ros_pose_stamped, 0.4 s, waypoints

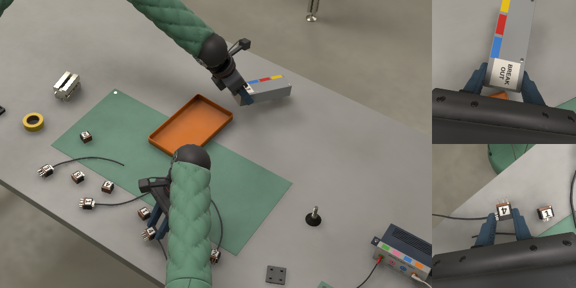R 612 133 50, -41 -20 -89, -43 90 0, 30. L 872 551 69, 48 10 -87, 32 -94 6, 56. Camera 624 -782 1411, 9 65 -76, 99 -10 3
right_pose: {position: {x: 0.6115, y: 0.1331, z: 0.0498}, orientation: {x: 0.213, y: -0.949, z: 0.053, w: 0.227}}
right_gripper: {position: 0.0296}
left_pose: {position: {x: 0.8717, y: 0.5510, z: 0.0687}, orientation: {x: -0.953, y: -0.166, z: -0.252, w: 0.010}}
left_gripper: {position: 0.0557}

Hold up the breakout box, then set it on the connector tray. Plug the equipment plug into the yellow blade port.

right_pose: {position: {x: 0.6170, y: 0.1348, z: 0.0952}, orientation: {x: 0.361, y: -0.928, z: 0.068, w: 0.058}}
right_gripper: {position: 0.0000}
left_pose: {position: {x: 0.8675, y: 0.5466, z: 0.1425}, orientation: {x: -0.946, y: -0.285, z: -0.143, w: -0.050}}
left_gripper: {position: 0.0456}
